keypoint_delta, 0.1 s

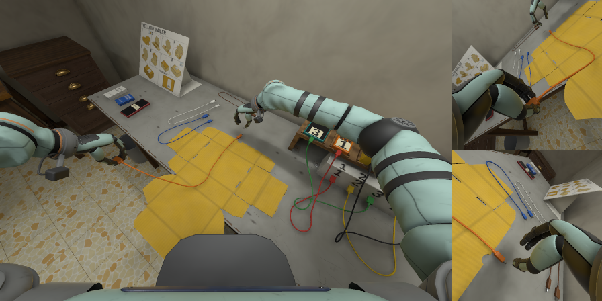R 72 455 474, 0 100 0, -76 0 65, 26, tips 13 20 104, 20 58 105, 5 59 105. L -311 365 238, 0 100 -1, -46 0 -89, 11, tips 14 -25 105, 20 -49 106, 6 -49 105. Base. Head 0 48. Camera 536, 0 81 59, 100 0 0

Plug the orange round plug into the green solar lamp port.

R498508499503499497498499504t501500501i500500500m500500500 L500500500505500511494500491t501478492i498511496m499511495 B500500500
